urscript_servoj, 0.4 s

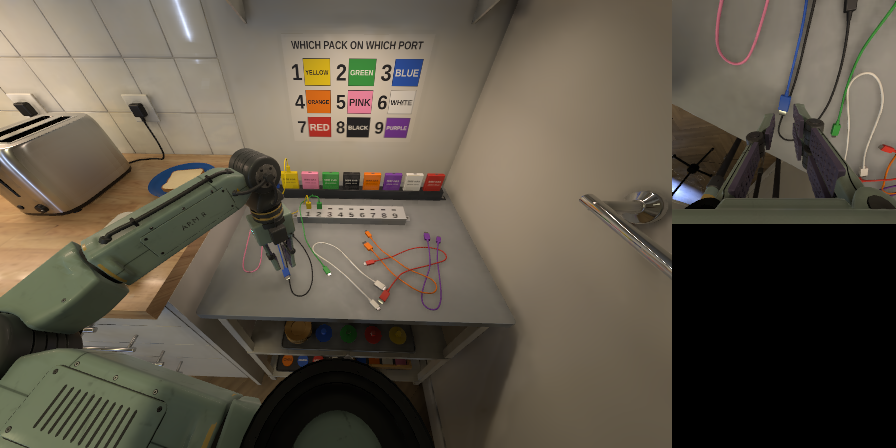R joints -84 97 78 123 -107 -98 105, 574 138 70, -7 -5 -100, 57 -82 0, 23. Torso joints 597. Base. Head 1 45. Camera 238 1 529, 71 1 -70, 1 -100 0
servoj([-1.4734, 1.6891, 1.3534, 2.1415, -1.8715, -1.7109, 1.8295])
rq_move(206)
set_torso([0.597])
set_base([0.000, 0.000, 0.0000])
set_head([0.0099, 0.7775])

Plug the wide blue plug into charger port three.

servoj([-1.4693, 1.6619, 1.3691, 2.1160, -1.8621, -1.7142, 1.8949])
set_base([0.000, 0.000, 0.0003])
set_head([0.0081, 0.7775])
